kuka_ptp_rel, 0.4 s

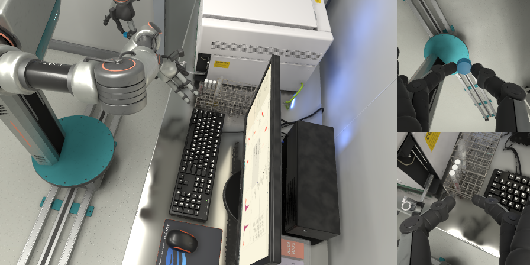R joints 104 18 -117 114 -140 62 11, 573 -18 942, 71 22 -67, 30 -95 0, 22, tips 0 -21 145, 23 95 135, 0 19 147, -23 95 135. L joints 73 44 -76 134 -97 100 48, 327 173 952, -1 0 -100, 77 -63 -1, 18, tips 0 19 145, 23 -88 140, 0 -17 147, -23 -88 140. Torso joints 692. Base. Camera 542 -752 1811, 8 50 -86, 99 2 11

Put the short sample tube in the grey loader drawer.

R: PTP_REL {A1 -2.85, A2 -3.16, A3 0.02, A4 -6.08, A5 -0.65, A6 -1.76, A7 -1.20}
R: GRIP(22.6)
L: PTP_REL {A1 -0.04, A2 0.20, A3 0.03, A4 0.06, A5 -0.01, A6 -0.08, A7 -0.15}
L: GRIP(2.3)
